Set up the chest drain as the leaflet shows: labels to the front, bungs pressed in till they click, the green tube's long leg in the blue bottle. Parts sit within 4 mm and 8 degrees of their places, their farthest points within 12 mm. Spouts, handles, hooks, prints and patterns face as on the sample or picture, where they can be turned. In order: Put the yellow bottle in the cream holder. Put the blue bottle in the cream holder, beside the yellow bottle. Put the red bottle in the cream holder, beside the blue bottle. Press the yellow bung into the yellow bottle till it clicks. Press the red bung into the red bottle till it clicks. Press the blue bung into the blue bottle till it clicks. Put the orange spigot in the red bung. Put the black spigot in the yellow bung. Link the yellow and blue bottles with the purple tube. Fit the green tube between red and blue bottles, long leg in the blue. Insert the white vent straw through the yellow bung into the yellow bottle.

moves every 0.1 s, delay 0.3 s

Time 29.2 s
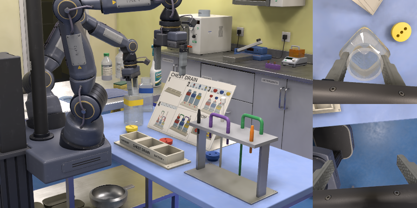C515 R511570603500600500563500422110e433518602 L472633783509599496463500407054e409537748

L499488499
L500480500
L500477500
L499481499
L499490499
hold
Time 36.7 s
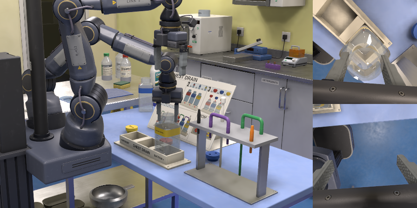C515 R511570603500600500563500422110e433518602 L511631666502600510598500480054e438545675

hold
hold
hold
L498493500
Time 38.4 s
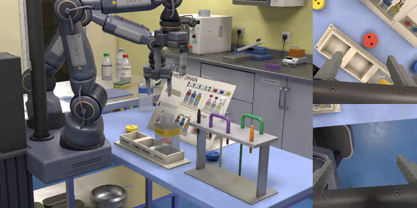C515 R511570603500600500563500422110e433518602 L504615708507598519595499470078e425529695

L485502566505505498500
L486502563505505498500
L485501565505504498500
L485501565505504498500
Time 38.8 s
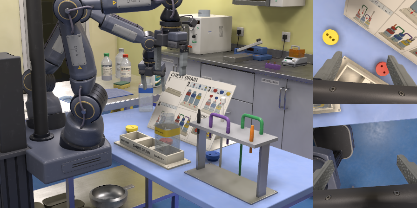C515 R511570603500600500563500422110e433518602 L497616740511596526593499463078e422527707

L486501565505505497500
L486501564505505497500
L485501565505504498500
L486501565505504498500
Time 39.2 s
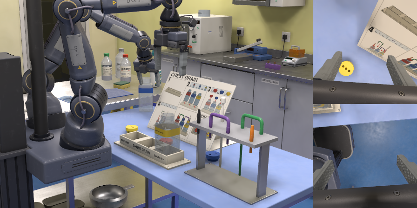C515 R511570603500600500563500422110e433518602 L492617768516594531590500456078e419528719

L487502563504505497500
L486502563504505497500
L486501564505504497500
L487501561505504497500
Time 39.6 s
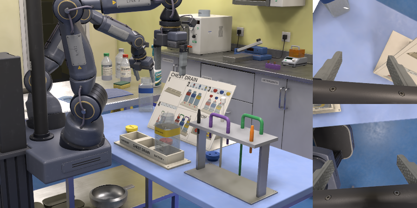C515 R511570603500600500563500422110e433518602 L487618796521591536587500450078e417532732

L488501557504504498500
L490500547503503498500
L492500533503503498500
L496500516
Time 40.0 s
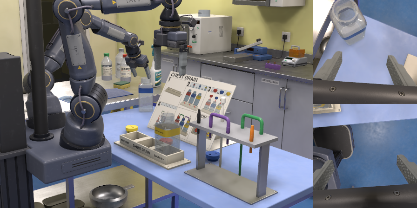C515 R511570603500600500563500422110e433518602 L482619824527587540583500444078e415540747

hold
hold
hold
L499499499
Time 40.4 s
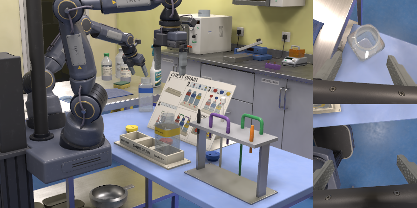C515 R510570603500600500563500422110e433518602 L479620839531585542580500441078e413547756

hold
L500499498
hold
hold
L499499499
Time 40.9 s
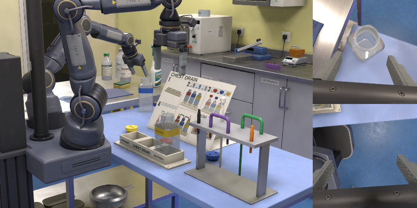C515 R511570603500600500563500422110e433518602 L479620839531585542580500441078e413547756

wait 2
L502504503
L506510508
L509514512
L509514513
L508513511
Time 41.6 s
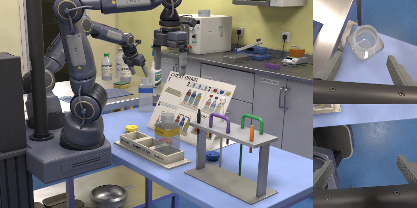C515 R510570603500600500563500422110e433518602 L480620839531585542580500441078e414548756

L508513511
L508513512
L508513511
L504508507
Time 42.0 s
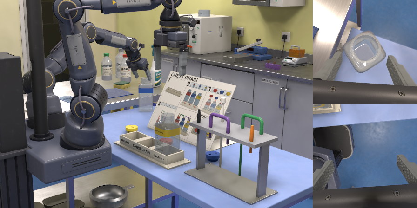C515 R511570603500600500563500422110e433518602 L484627845531585542580500441078e418557761

L501502502
hold
hold
L499499499500500500470
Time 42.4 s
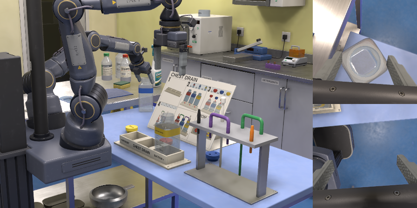C515 R511570603500600500563500422110e432518602 L487632849531585542581500441078e421566764

hold
hold
hold
hold
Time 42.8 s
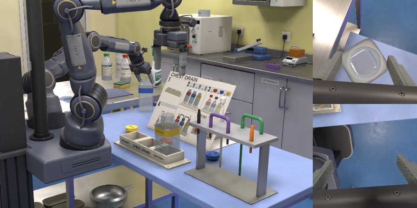C515 R511570603500600500563500422110e432518602 L487632849531585542581500441078e421566764

hold
hold
L500495499
L500487500
L500479500
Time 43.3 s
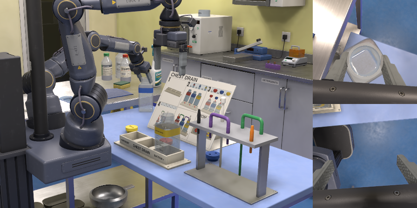C515 R510570603500600500563500422110e433518602 L487631849531585542581500441054e421566764

L499476499
L499482499
L499491499
hold
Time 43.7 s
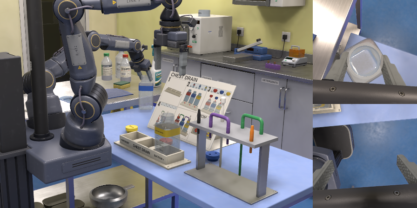C515 R511570603500600500563500422110e433518602 L487628849531586542580500441054e421565764

hold
L496489488500504500500
L493481474500510500500
L490482457501517499500
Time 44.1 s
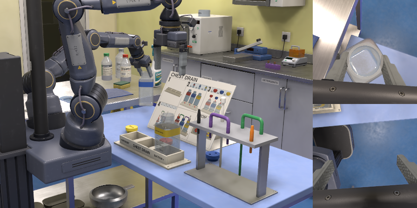C515 R511570603500600500563500422110e432518602 L487623849531585542580500441054e421564763

L488491445500523500500
L486495438499526500500
L485497435499528500500
L484497432500529500500
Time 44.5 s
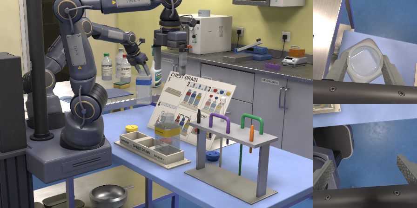C515 R510570603500600500563500422110e432518602 L484618836539585536568500427054e413551759

L484497432500529501500
L484497431499529501500
L485497433499529500500
L488498432500529500500
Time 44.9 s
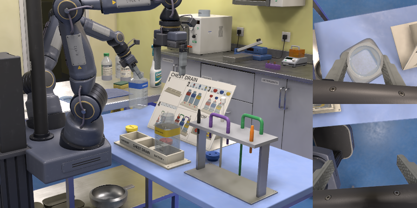C515 R510570603500600500563500422110e433518602 L477617808550585518532501405054e395537753

L492497432500529500500
L497497430500529499500
L501497433500528499500
L507497433500529499500
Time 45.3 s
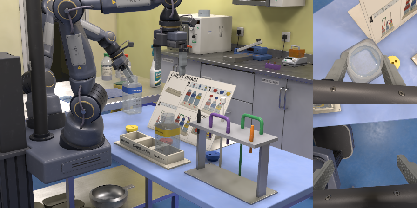C515 R510570603500600500563500422110e433518602 L472616779552585495489501401054e381531748

L511496433500529499500
L515496434500528498500
L518496434501529497500
L520496437501529497500
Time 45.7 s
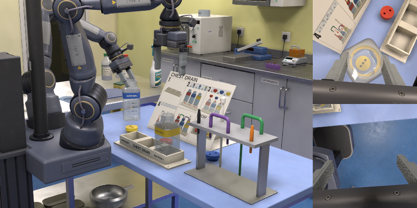C515 R511570603500600500563500422110e433518602 L473615750547584474449502414054e378529745

L520496437501528497500
L519497437501528498500
L519497437501528498500e544511500
L518499440500527497500e545512496
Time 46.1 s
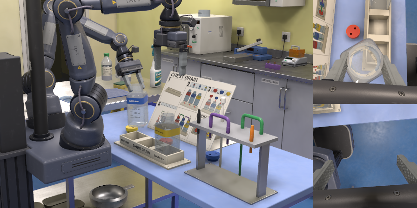C515 R511570603500600500563500422110e433518602 L481614722534584457417505444054e387531748

L516502447500523497500
L510509463500516498500
L505515479500509499500
L501512491
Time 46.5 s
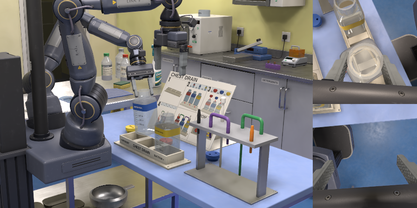C515 R511570603500600500563500422110e433518602 L488614698519583448403509478054e406536747

hold
hold
hold
hold
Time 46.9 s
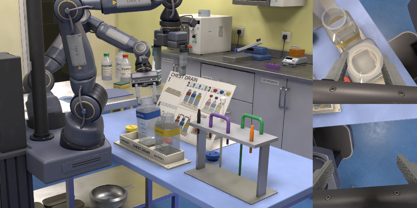C515 R511570603500600500563500422110e433518602 L491619686511583446401510494054e417541746

hold
L499499501
L499499502
hold
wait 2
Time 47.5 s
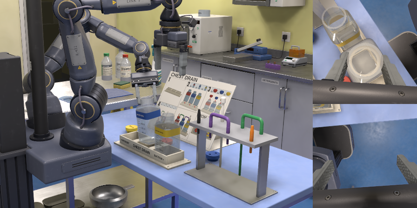C515 R511570603500600500563500422110e433518602 L491619687512583446401510494054e417541746

L498499500
L498502499
L498503499
L498503500500501500500
L496502501
L494501501
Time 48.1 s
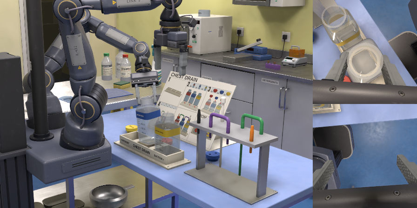C515 R511570603500600500563500422110e433518602 L491620687512583446401510494054e417541746

L494501500
L497503501
L498504501
L499504501
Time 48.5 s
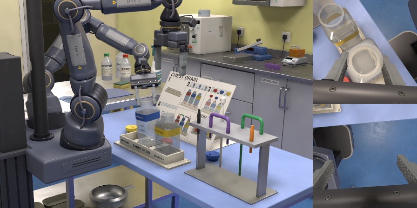C515 R511570603500600500563500422110e433518602 L490621687512583446401510495054e417541747

L500504500501500502500
L501503500501500503500
L501503500501500503500
L500503500
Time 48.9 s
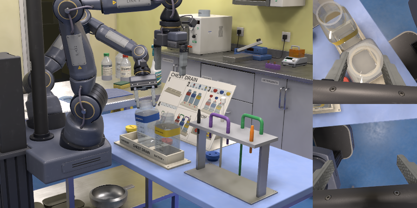C515 R511570603500600500563500422110e433518602 L490622687512583445401511494054e417542747

L500503500501500502500
L501503500500500503500
L502503500500500503500
L501503500
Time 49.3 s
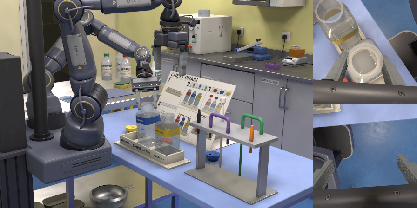C515 R511570603500600500563500422110e433518602 L491625687510583446400508494054e420543747

L501502500500500502500
L502502500500500502500
L502503500501500502500
L501503500
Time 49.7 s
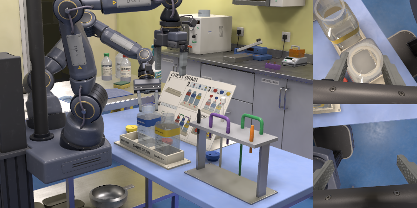C515 R511570603500600500563500422110e433518602 L493627687507584446400505494054e423545746

L501503500500500501500
L501503500
L500502500500500501500
L499500500
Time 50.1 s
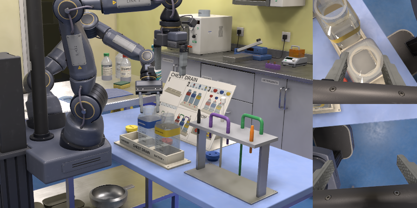C515 R511570603500600500563500422110e433518602 L494628687505585447400502494054e425546745

hold
hold
L499500500500500500524
hold
